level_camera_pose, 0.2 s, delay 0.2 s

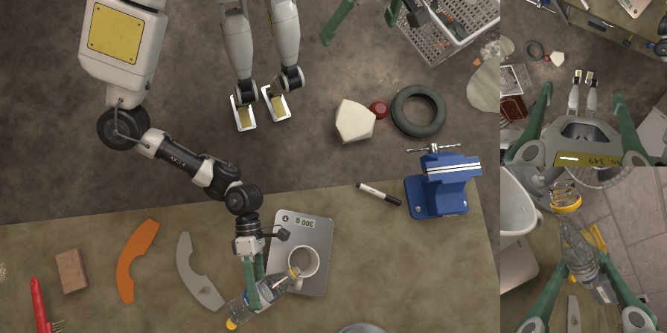R 22 934 -152, 15 19 -97, -30 -93 -23, 54. L 215 644 408, 0 100 0, -96 0 -30, 124. Camera 1045, 0 98 19, 100 0 0
R506733212515519403470407477054 L554661352500600500404500470124

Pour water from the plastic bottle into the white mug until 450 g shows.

R506734212513513402479403484052
